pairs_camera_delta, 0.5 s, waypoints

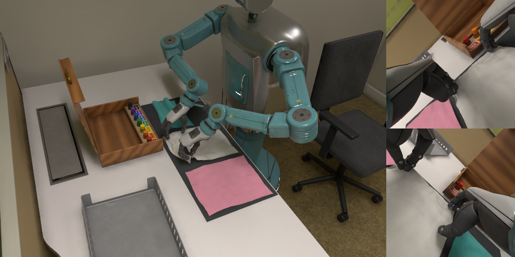R -76 20 1396, -4 78 62, -87 27 -41, 56, tips 15 11 124, 21 83 125, 4 82 125. L -20 102 1277, -8 74 67, 93 -19 32, 0, tips 13 -38 122, 21 -43 123, 4 -51 122. Base. Camera 955, 5 -76 -65

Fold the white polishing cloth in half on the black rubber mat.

R: position x=+0 y=+7 z=+6 rotation rx=+0.0 ry=+0.1 rz=+0.0 grip=+1 thumb thumb_x=+0 thumb_y=+0 thumb_z=+0 index index_x=+0 index_y=+0 index_z=+0 middle middle_x=+0 middle_y=+0 middle_z=+0 | L: position x=+0 y=+0 z=+0 thumb thumb_x=+5 thumb_y=-24 thumb_z=-11 index index_x=-3 index_y=+16 index_z=-10 middle middle_x=+0 middle_y=+5 middle_z=-2
